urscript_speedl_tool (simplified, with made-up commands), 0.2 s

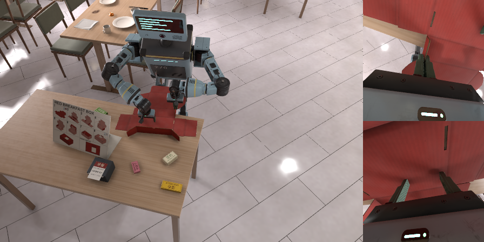R -240 1393 1221, 2 97 24, -99 -1 10, 78. L -46 1342 1294, 0 100 4, -99 0 11, 3. Base. Camera 1410, 0 76 66, 100 0 0

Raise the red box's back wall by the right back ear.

right: speedl(in_tool([0.000, 0.000, 0.000, 0.00, 0.00, 0.00]), a=5)
right: rq_move(70)
left: speedl(in_tool([0.085, 0.002, -0.031, -0.01, -0.16, 0.00]), a=5)
left: rq_move(249)
set_base([0.000, 0.000, 0.00])
